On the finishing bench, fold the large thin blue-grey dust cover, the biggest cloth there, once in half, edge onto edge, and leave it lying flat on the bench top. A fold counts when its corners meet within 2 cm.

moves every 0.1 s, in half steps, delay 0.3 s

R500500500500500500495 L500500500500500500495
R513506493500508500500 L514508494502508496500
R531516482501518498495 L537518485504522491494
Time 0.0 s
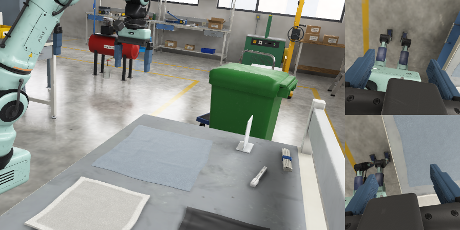C519 R471557521500600500595500469094e433496457 L392554541500600500595500469094e325495506

R552526472502528496500 L558530478506536487500
R561530468502534496494 L570536472506544483495
R564532465504536497500 L575538471506548483500
R564532465504538496495 L575538471507548481495
R565532463503538495500 L575538471506548483500
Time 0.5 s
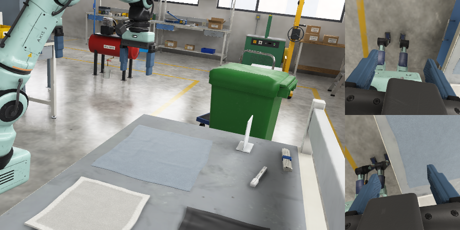C519 R477560518501600501591499458077e434496456 L399558538506600502589496455078e327496506

R567532464503538495495 L575538471507548481495
R567532464502538496500 L575538471507548481500
R566530466503538495495 L576538469507546481494
R565532463502538496500 L576536469507546481500
R565532463503536495494 L576538469509546482495
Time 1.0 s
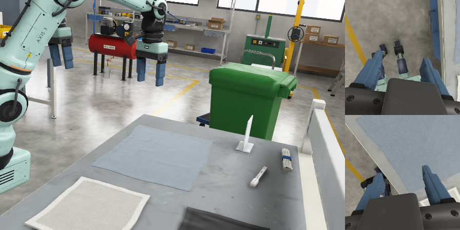C519 R490566511504600502577498436067e436497457 L413565532518598503569489428068e332497508

R565532463502538496500 L574538468509548482500
R566532466503536495495 L574538468509548482495
R567532464503538495500 L574538468507548481500
R565534463504538496495 L574538468506546483495
R565534463504538496500 L575538466506546483500
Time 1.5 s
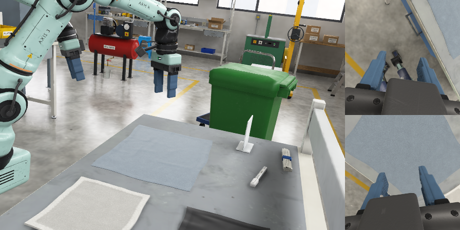C519 R503572504507600502558497419051e440500459 L428573526531595500541487410052e339501510

R564536465503538495496 L575540466507546481496
R564538465502536496500 L575542466507548481500
R564542467502536496496 L573544465507548481496
R564548465502538496500 L573550465507548481500
R562554466503538495500 L574556464507548481500
